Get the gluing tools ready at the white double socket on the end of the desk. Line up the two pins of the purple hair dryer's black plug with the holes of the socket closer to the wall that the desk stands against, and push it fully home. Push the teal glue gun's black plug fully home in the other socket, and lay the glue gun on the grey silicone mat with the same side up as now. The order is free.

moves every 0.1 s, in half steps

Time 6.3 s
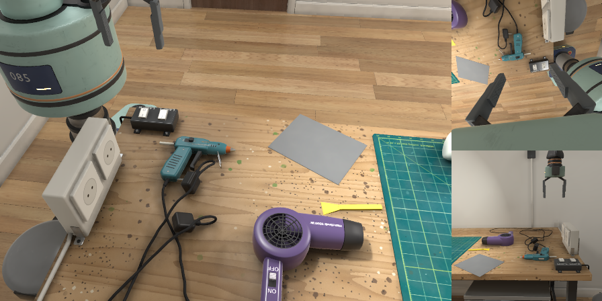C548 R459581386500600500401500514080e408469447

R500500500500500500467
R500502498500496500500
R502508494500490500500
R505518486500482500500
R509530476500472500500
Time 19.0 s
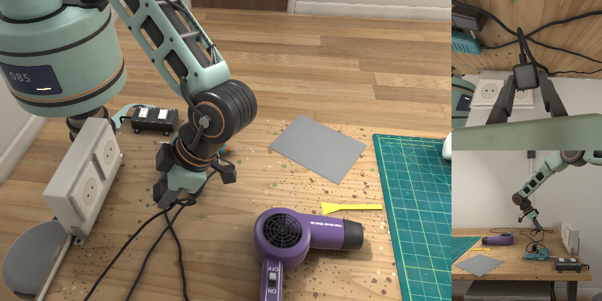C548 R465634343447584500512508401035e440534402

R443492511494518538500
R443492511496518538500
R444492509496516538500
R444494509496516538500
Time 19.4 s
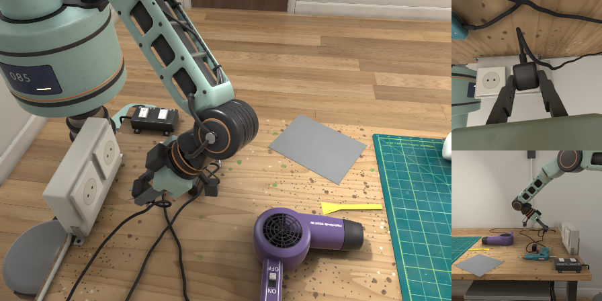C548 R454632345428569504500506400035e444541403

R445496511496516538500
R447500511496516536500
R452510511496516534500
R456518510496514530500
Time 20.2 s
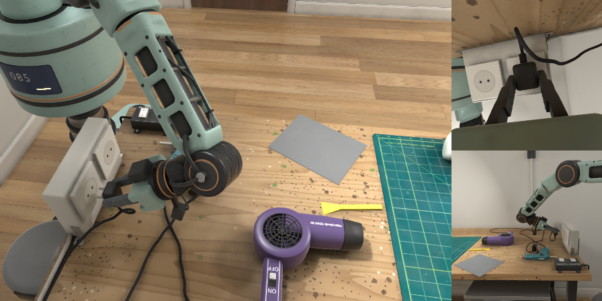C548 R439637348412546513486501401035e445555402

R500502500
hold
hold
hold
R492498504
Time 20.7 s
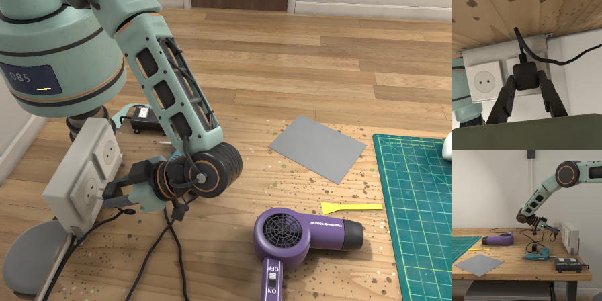C548 R439637348412546513486501401035e445556401

R484496505498500500500e504480506
R480496505
R482498505
R484500505
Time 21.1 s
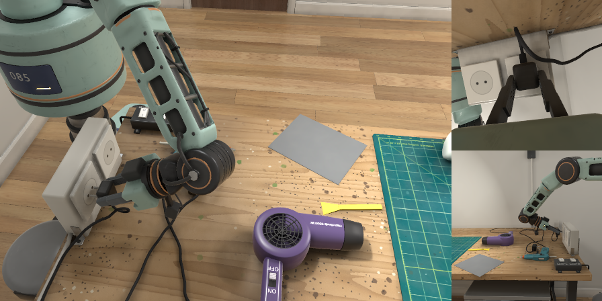C548 R436637349412546512486500401035e445552402

R486498503
hold
hold
hold
R492498502
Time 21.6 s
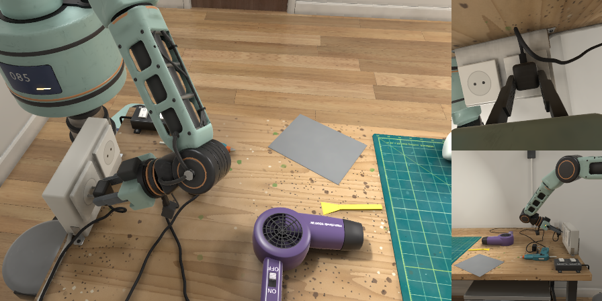C548 R435637349412547512486500401035e445550402

R484498503500500502500
R476500503
R470502506500500504500
R468502506
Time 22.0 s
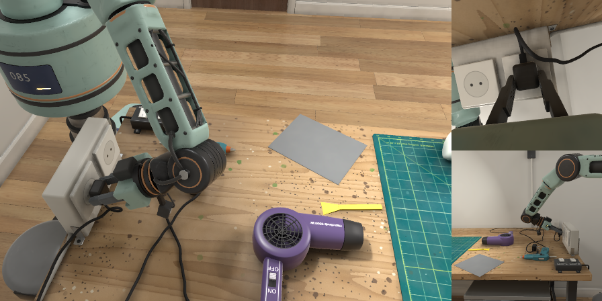C548 R433637349412546512487500401035e445549402

R466504506500500504500
R464504506500502504500
R464506506
hold
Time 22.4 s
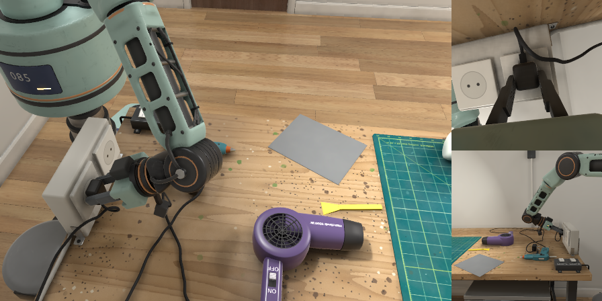C548 R431637349412546511487499401034e445547402

R472504505
R482502503
R494500502500502502500
R502498500500502500500
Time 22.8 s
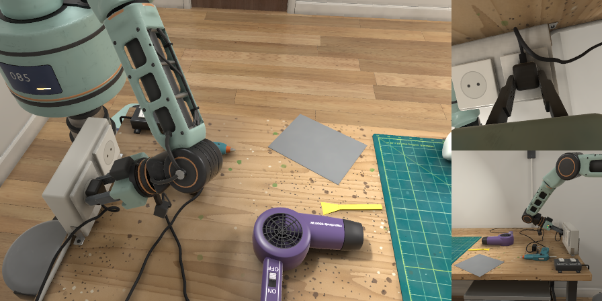C548 R431637349412546512486499401035e444548402

R510496499
R512496499500500498500
hold
hold
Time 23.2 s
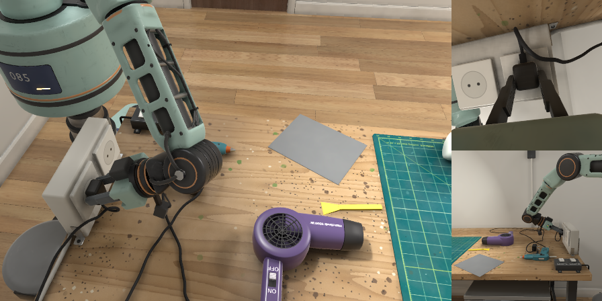C548 R431637349412546512486500401035e444548402

R512496499500500500516
hold
hold
hold
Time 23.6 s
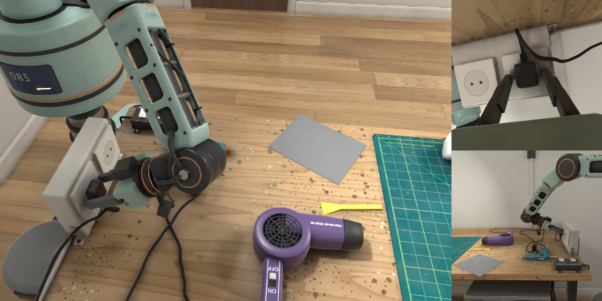C548 R433636349412546512486500401051e445549402

R500498500
R510494499
R526486499
R552474495
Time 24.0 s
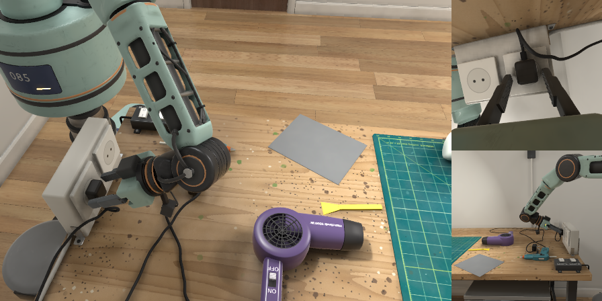C548 R436635349412546512486500401051e445549402

R574462494498500498500
R591458507497502490500
R597458523497506482500
R602466537495508476500
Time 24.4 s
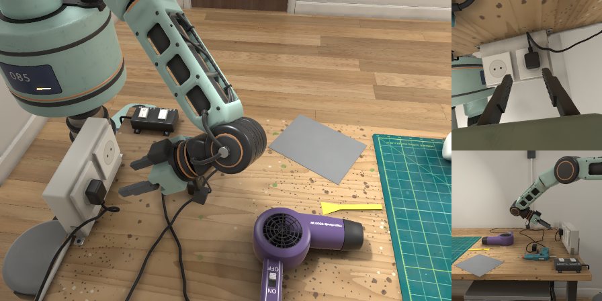C548 R453627351416553513484499401051e447552404

R604478542495510474500
R605502546495512472500
R603526547494512470500
R596546543494512470500
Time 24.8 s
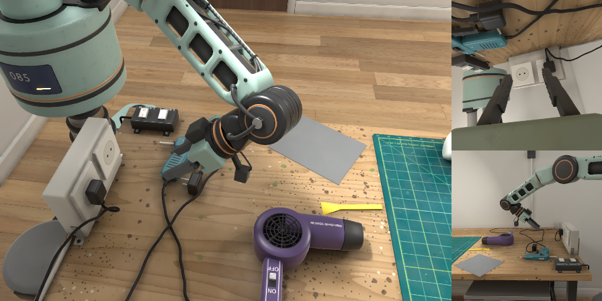C548 R472629359428568516477499403051e451552408

R588552539495512472500
R566546529495508480500
R545532520497506486500
R523516511
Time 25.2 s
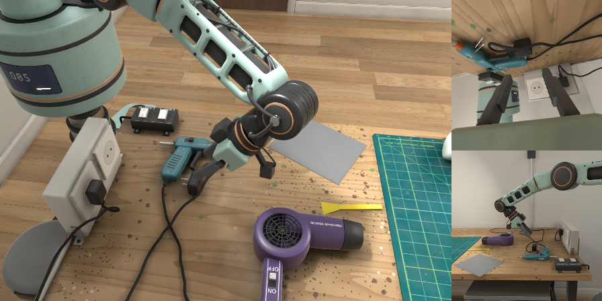C548 R484636364438576518472500404051e453559410

hold
hold
R500500500
hold
hold
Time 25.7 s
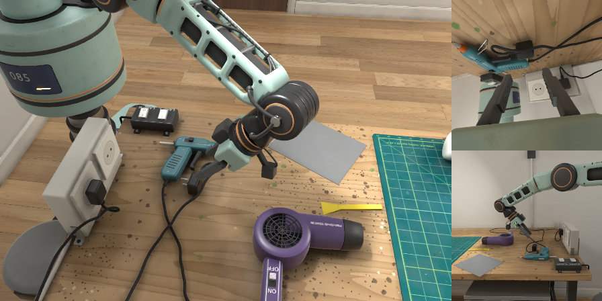C548 R484637364438576518471500404051e453560410

hold
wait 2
R494514502
R488530503
R482548505
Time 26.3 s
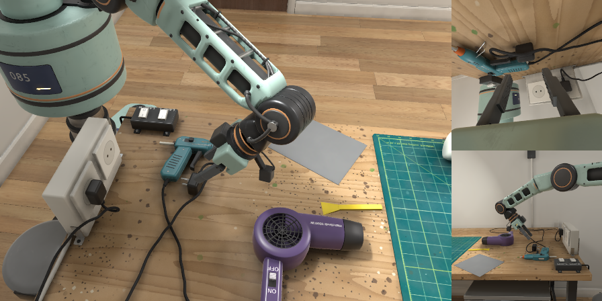C548 R483640365438576518471500404051e453560410

R480556505
R480552505
R482542505
R484534505
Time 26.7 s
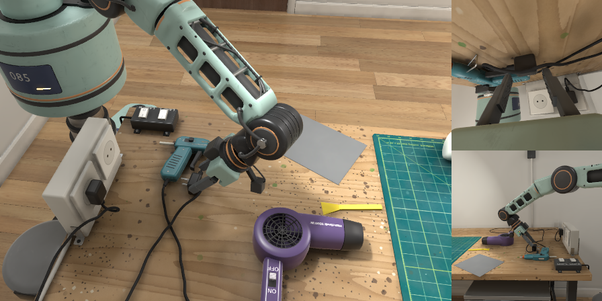C548 R480649366438576518471500404051e452562409

R486528505
R490518503
hold
hold
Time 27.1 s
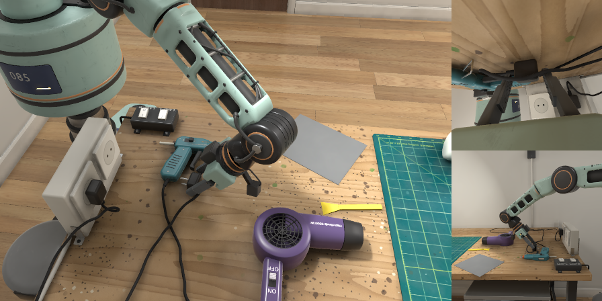C548 R478652366438576519471500404051e452562409

R498502500500500500460
R498502500500498500460
R498502500500498500460
R500502500500500500460
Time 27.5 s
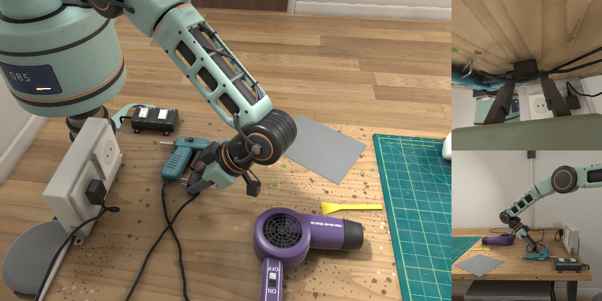C548 R478652366438576519472501404039e452562409

R500500500498500500490
R500500500498500500490
R500500500500500500490
R500500500500500500500
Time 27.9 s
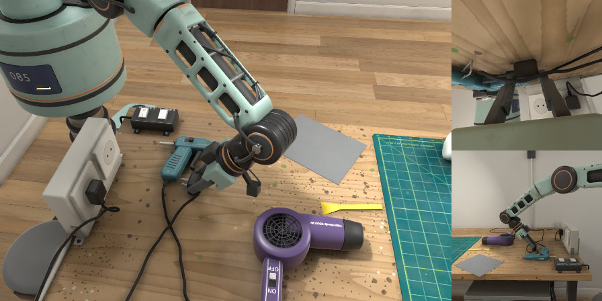C548 R478652366438576519472500404039e452563409

hold
hold
hold
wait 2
Re494498494
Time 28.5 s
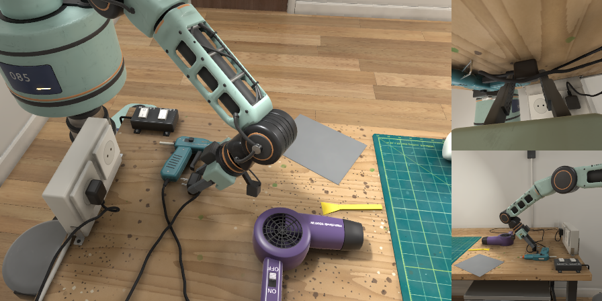C548 R478652366438576518472500404039e452563409

Re489498485
Re485500479
hold
R500496500e487498483
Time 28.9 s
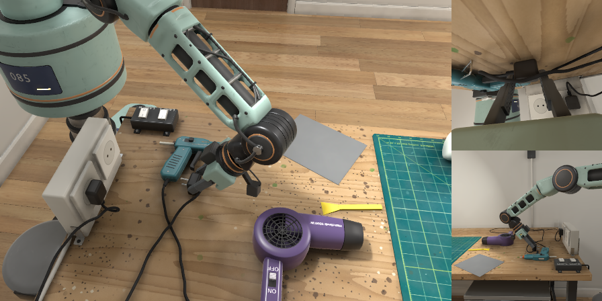C548 R478652366438576518472500404039e450563406

R500480500
R498462500496500500500
R496448500486500503500
R492442498474498505500
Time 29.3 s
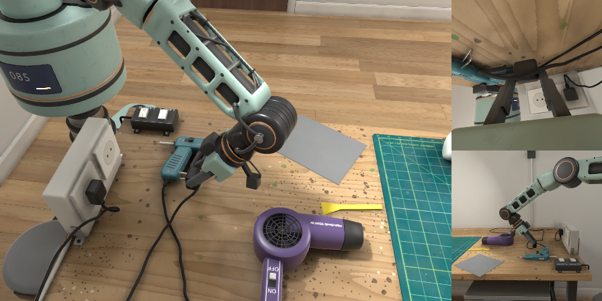C548 R478646366437577514472495404039e449556405

R490446497466498508500
R488454495462498508500
R486462497460498508500
R484464497458496508500
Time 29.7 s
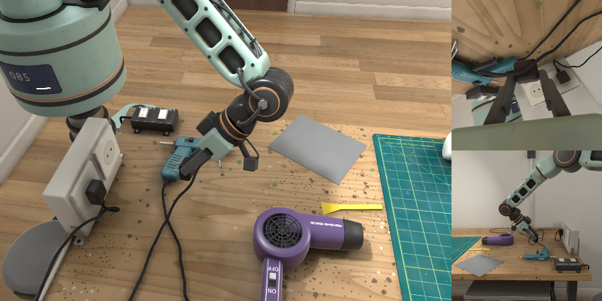C548 R475638365433574495474470408039e451540411

R482468499458496508500
R480474501458496508500
R474482503460498508500
R470488506460498508500
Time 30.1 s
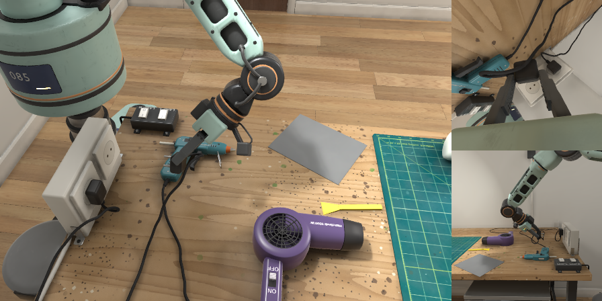C548 R471634365430567474478446419039e454531419

R468492508458498508500
R468494510458498510500
R469494512458498510500
R469494512460498510500
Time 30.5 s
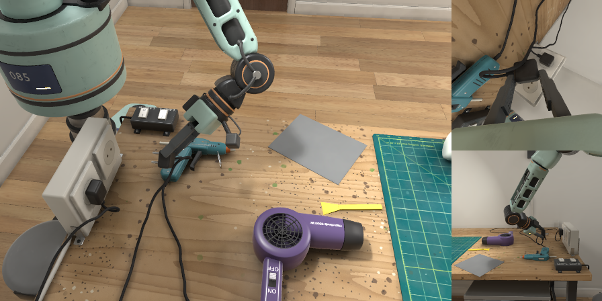C548 R465633367427553457483425436039e459529429

R467496512460496508500e524510545
R467494512458496508500e518512531
R467494512458498508500e513516519
R469492514458498508500e513520515
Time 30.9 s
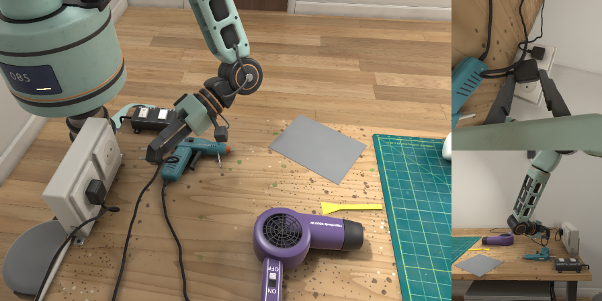C548 R459632369426536444488410458039e463531435

R467494514460498510500e513524513
R467496514460496510500e512532507
R468498510458498510500e512540503
R470504510460498508500e512550495
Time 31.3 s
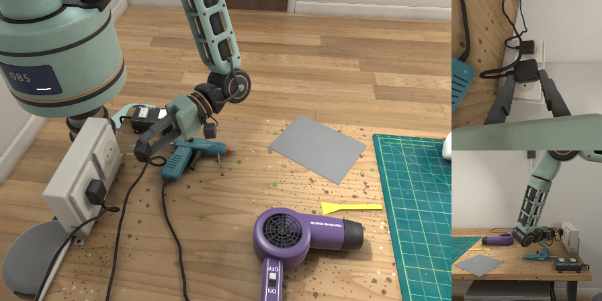C548 R453631371425516436494402482039e465536437

R470508506462498508500e508548492
R468514506470498506500e508546496
R468520504482498505500e506538496
R472520505492500502500e504524500
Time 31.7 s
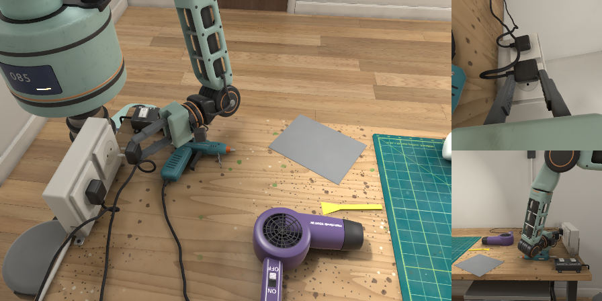C548 R447634372426502433498400499039e467545436

R482512503
hold
hold
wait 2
R492500502
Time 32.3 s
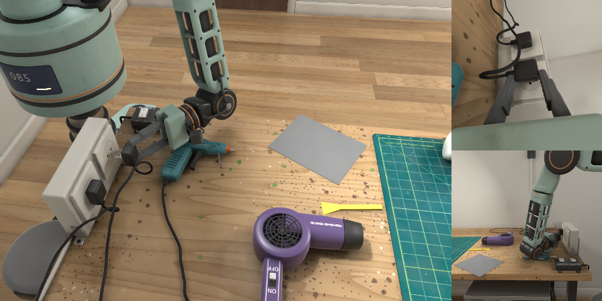C548 R446636372425502433498400499039e467546436

R484500505
R478500505498500498500
R480500505
R484500503
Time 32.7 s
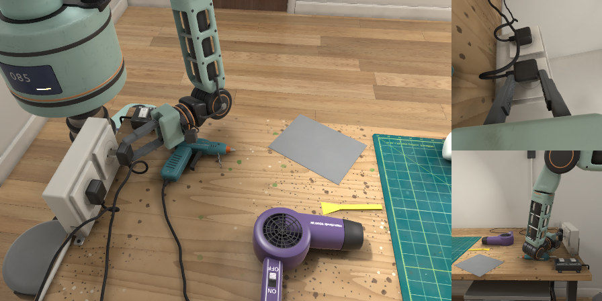C548 R442636373425502433497400500039e467545436

R488500503
R492498502
hold
hold
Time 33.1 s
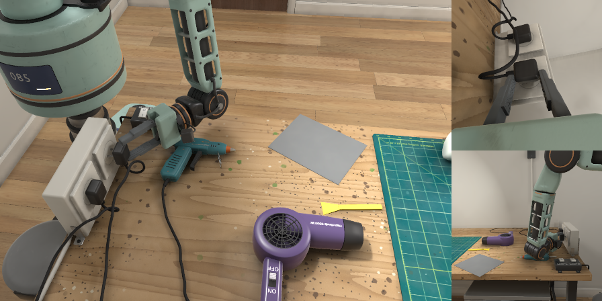C548 R441636373426502433497400500039e467545436

R498500502
hold
R496500502
R490500503
R484500503
R478500503500504500500
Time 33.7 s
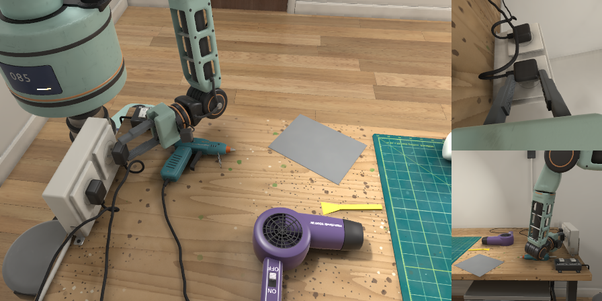C548 R440636373426502433497400500039e467544436

R472500501500506500500
R470500500500508500500
R468500500500510500500
R468500500
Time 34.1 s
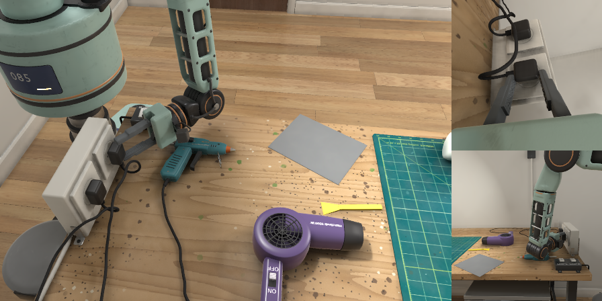C548 R438636373425502434497400500038e466544436

R468500500
hold
hold
R484500499500504500500
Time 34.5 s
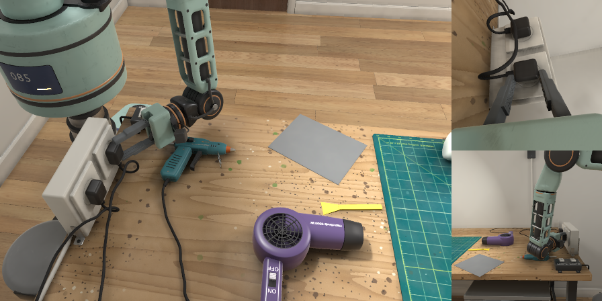C548 R437636373425502434497400500038e466544435

R494500500500500500500
R502500502500496500500
R508500504500494500500
hold
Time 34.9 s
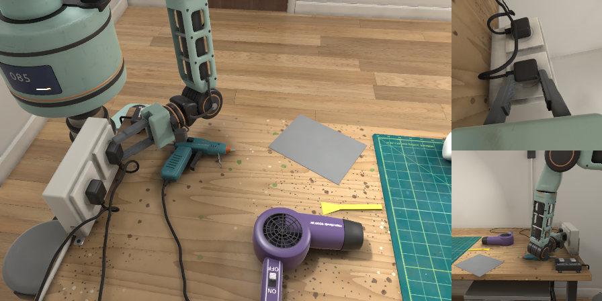C548 R438636373426502433498400500039e466544436

hold
R508500502500498500516
hold
hold
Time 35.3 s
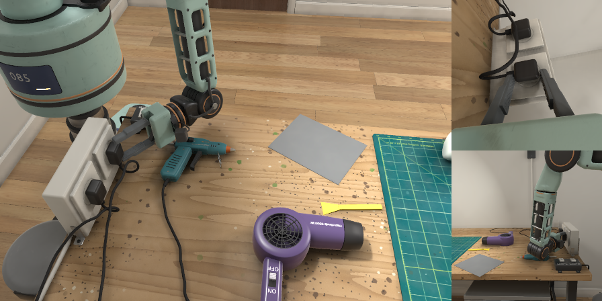C548 R438636374426502433498400500052e467544436

hold
R502500502
R511496511e496494492
R525492525e498492498
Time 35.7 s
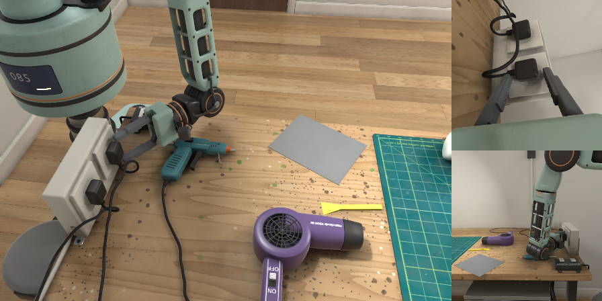C548 R440636375426502432498400500055e467544436

R548484543502498498500e498480504
R565480557506496496500e499472510
R561478547513492489500e490450505
R545480526521488483500e482432499
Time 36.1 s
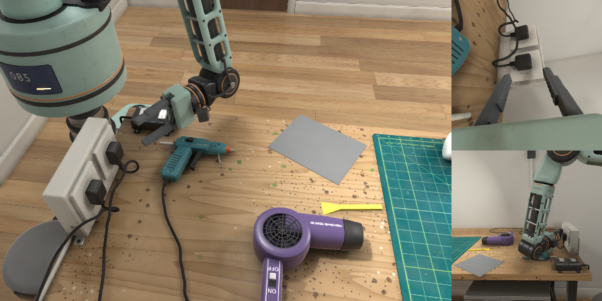C548 R451632384429509430493400494055e466539437

R530482508525484479500e474420493
R526484503527482477500
R526486501529480476500
R526486503529482478500
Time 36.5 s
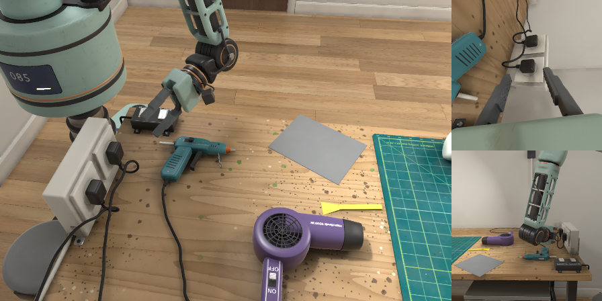C548 R456629384441532426481405475055e460524436

R526486503529482478500
R528486504529482478500
R528486504529482476500
R528484506529482476500
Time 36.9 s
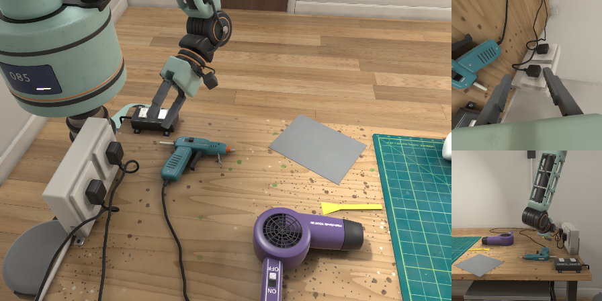C548 R461627385455553428472415456055e452510434

R528486506529482476500
R528490506529482476500
R526500507529482476500
R526508507529482478500
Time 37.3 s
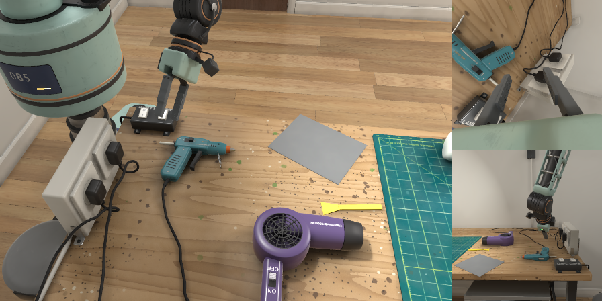C548 R466626386473571435467430437055e443499432

R528516508531482478500
R529522510531482476500
R529526510529482476500
R529528510529482476500
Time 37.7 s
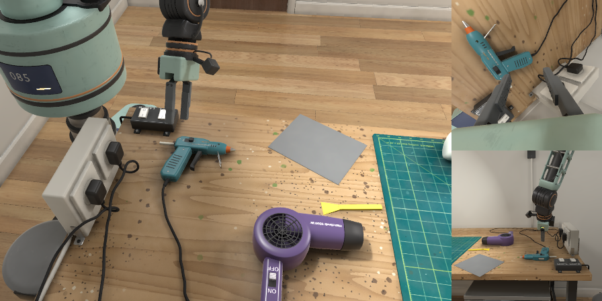C548 R472630388491585447466448422055e435495427

R529530512529480476500
R527530513529480476500
R527528513529482476500
R527528513529482476500
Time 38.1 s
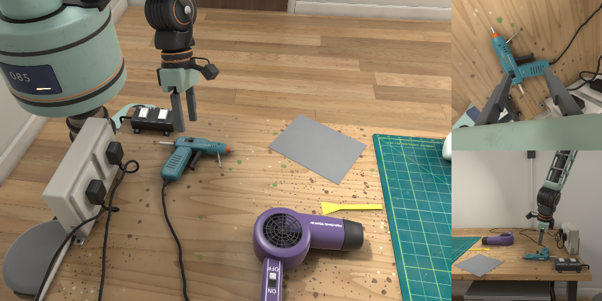C548 R477636390509593464470468410055e430495421

R529526512529482476500
R529526514529482476500
R527524515529482478500e469524448
R523524513529482478500e463530442
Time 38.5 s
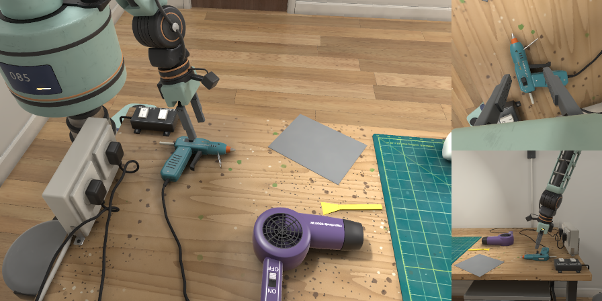C548 R482641393526595484478489403055e425498412

R519518509523486483500e463530444
R514512507515490487500e467526454
hold
hold
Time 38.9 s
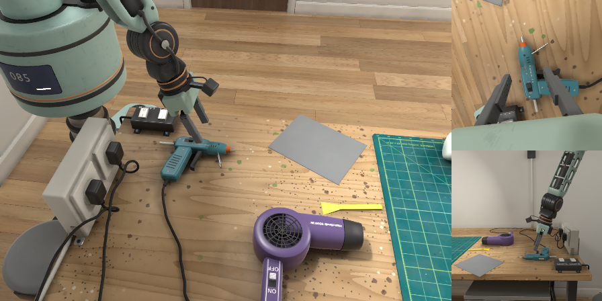C548 R484643394533594494483500401055e420503404

hold
hold
hold
R504512500e495516484
R508524498500498500500e492532470
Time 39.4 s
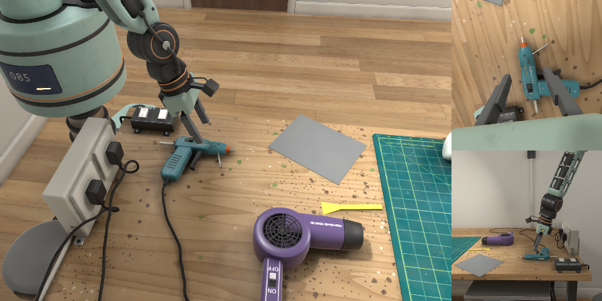C548 R485644394534594494483500401055e419504403

R514540495
R518548495500498500500
R518550499500498500500
R516546497
